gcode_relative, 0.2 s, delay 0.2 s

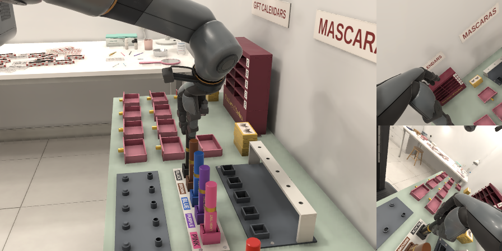R 538 -168 114, -1 -1 -100, -15 99 -1, 10, tips 16 33 124, 25 60 125, 6 59 124, -14 42 56. L 543 113 391, 0 0 -100, -100 0 0, 96, tips 17 13 122, 29 -106 123, 6 -107 125, -18 -107 121. Base. Camera 442 -925 448, 11 91 -39, 99 -12 0

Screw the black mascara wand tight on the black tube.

T1 G91 G1 X-0.1 Y0.7 Z0.3 A0.3 B0.3 C-10.8 S0.0
